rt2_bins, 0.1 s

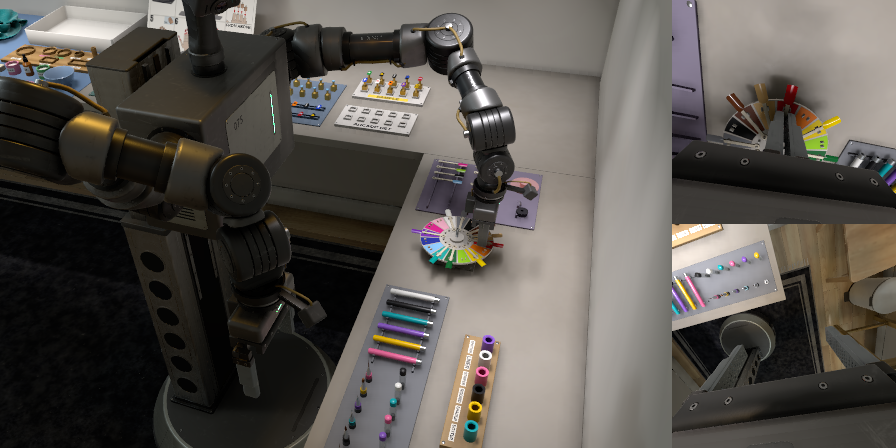R 369 -462 284, 0 0 -100, 0 -100 0, 110. L 581 160 53, 0 0 -100, 3 -100 0, 4. Base. Camera 692 -995 1023, -29 72 -63, 94 34 -3

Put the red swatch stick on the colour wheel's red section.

0 128 128 128 128 128 128 0 128 128 128 128 128 128 232 128 128 128
